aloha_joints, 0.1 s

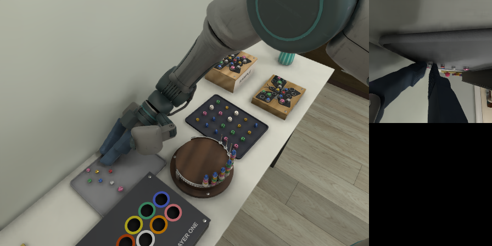R joints 24 69 79 78 61 -132, 715 -75 22, 45 73 -51, -79 59 16, 10. Torso joints 103. Base. Camera 410 145 565, 25 -58 -78, -92 -39 0
[0.423, 1.202, 1.380, 1.368, 1.060, -2.308, 0.12, 0.103, 0.000, 0.000, 0.000]

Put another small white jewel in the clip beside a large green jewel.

[0.422, 1.201, 1.386, 1.385, 1.054, -2.323, 0.15, 0.103, 0.000, 0.000, 0.000]
